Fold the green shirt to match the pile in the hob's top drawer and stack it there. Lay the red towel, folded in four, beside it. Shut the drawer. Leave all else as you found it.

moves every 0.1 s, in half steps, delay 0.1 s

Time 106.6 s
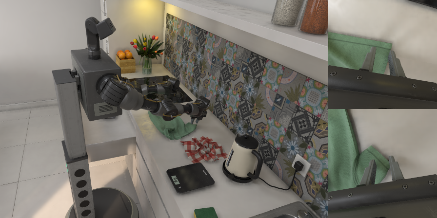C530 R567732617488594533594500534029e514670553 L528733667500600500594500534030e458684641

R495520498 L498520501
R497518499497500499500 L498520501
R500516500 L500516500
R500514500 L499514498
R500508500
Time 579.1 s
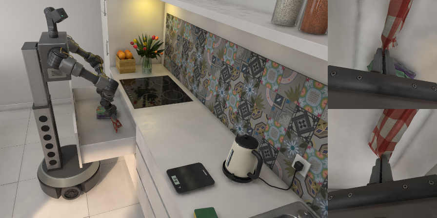C530 R409789706531593519537470588002e414684649 L394790748536593504413536467004e353693802

R500500500486460492500e501498502
R500500500486462492500
R502500499486462492500e501496504
R500500500489464493500e500500500
R499502496492476495500
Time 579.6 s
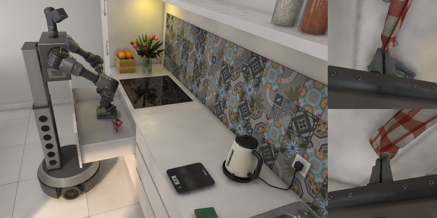C530 R409789707531593519506478597002e414683651 L394790748536593504413536467004e353693802

hold
hold
R501500497498500501500
hold
hold
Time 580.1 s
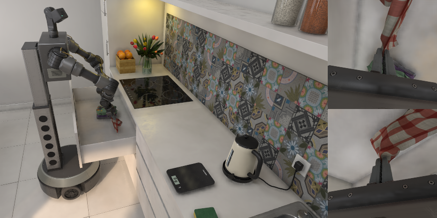C530 R408789707531593520495481598002e414683650 L394790748536593504413536467004e353693802

hold
hold
hold
hold
R502500499503506501500 L501502502500500500500
R504500500505514502500 L503502501
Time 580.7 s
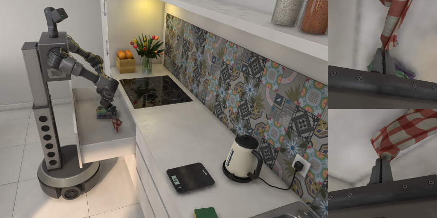C530 R409789707531593519495481598002e414683650 L394790748536593504413536467004e353693802

R506500500508524505500 L505502502
R506500500511532507500 L507502502
R506500500514534508500 L508500504501500497500
R506502500515534507500 L507500502
R509502501515534507500 L508500504
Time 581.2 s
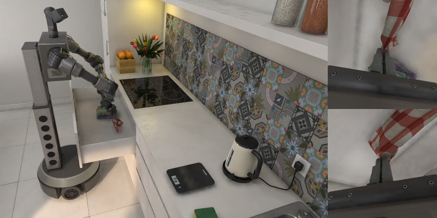C530 R410789707531593520517474595002e413685647 L396790749537593504413536467004e353693801

R509500501513534506500 L507500502
R508500499513534506500 L508498504501500497500
R507500502513534506500 L508500504
R507500502514534508500 L508500504
R506500500514534508500 L507500502
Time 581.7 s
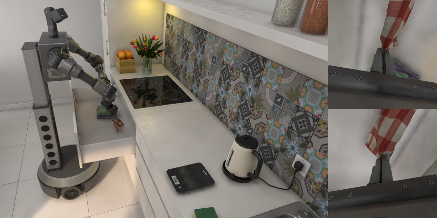C530 R412790707531592522544465583002e411689641 L397790749538592505413538467004e354693801

R508500499513534506500 L507500502501500497500
R506502500513534506500 L507500502
R509500501513534506500e493510486 L508500504
R508500499515534507500 L508500504
R509500501515534505500 L508500504501500497500
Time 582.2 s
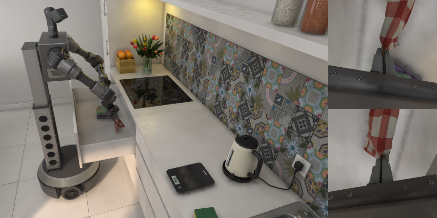C530 R414790707533592523568460562002e409693637 L399790750539592505414539467004e354693801

R507502502513532506500 L507500502
R506500500511530507500 L505500502
R506500500511528507500 L505500502
R506500500510524505500 L503500503
R504502500508518504500 L503500501
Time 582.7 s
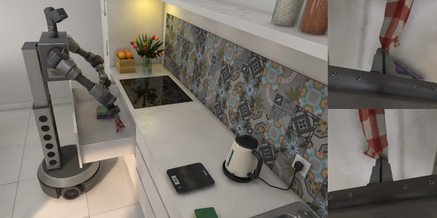C530 R415790708533591524583459538002e406696633 L401791750540591505414540468004e354692801

R499508498 L496508500e504500494
R488520496 L490518497
R478528491 L478528493
R471530490499500503500 L471532490
R463530486 L461532487499500503500
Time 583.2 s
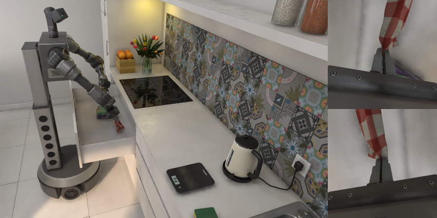C530 R413794707534591524586460532002e403699632 L399794750540591505414540468004e354693799

R457528486498500505500e485514501 L459528487498500505500
R456530484498500505500e485514501 L457528486
R461528487498500505500e486514503 L459530487500500504500
R460534485 L459534487500500504500
R463534486499500503500 L464532488500500504500
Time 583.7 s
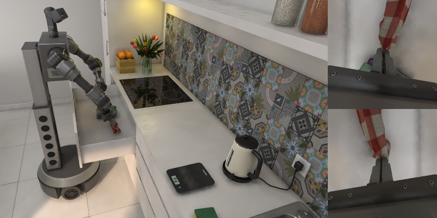C530 R404801704530593523587464533002e400702632 L389802746537593504413536467004e351698797

R465534485499500503500 L464534488
R464534488498500505500 L464536488499500503500
R464536488 L464536488497500503500
R464536488498500505500 L464536488498500505500e489518483
R465536487 L464536488e491518480
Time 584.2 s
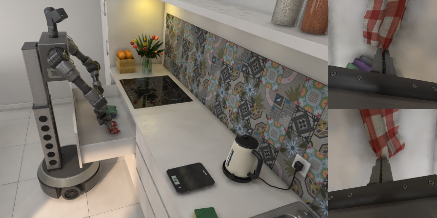C530 R395810700527594522588467534002e395707632 L380810743535594503412533467004e347703794

R468534488499500503500 L464534488500500504500
R463536486499500503500 L464534490
R464536488499500503500 L466534489499500503500
R468534488499502503500 L466534489499500503500
R473530491499500503500 L471530491
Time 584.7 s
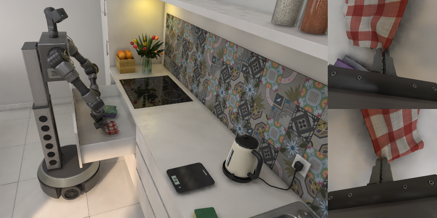C530 R386819698525595521589469534002e389711634 L372819740532595502411531467004e343708789

R478524491499500503500 L478524491499500503500
R483518494 L483518495
hold
L496504500
R499500498
